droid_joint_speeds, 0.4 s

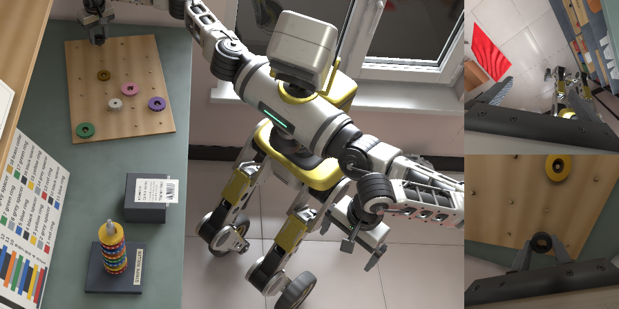R joints 101 113 -101 56 -94 87 -139, 98 -756 61, -1 -1 -100, 99 -12 0, 39. L joints 13 105 22 125 124 -108 42, 260 338 286, 0 0 -100, 0 -100 0, 110. Torso joints 354. Base. Camera 917 488 1323, -50 -37 -78, -69 72 9

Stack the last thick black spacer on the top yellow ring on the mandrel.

[-0.10, 0.19, 0.26, 0.96, -0.03, 0.23, 1.46, 1.00, 0.00, 0.00, 0.00, 0.00, 0.00, 0.00, 0.00, 0.00, 0.000, 0.000, 0.000, 0.000]
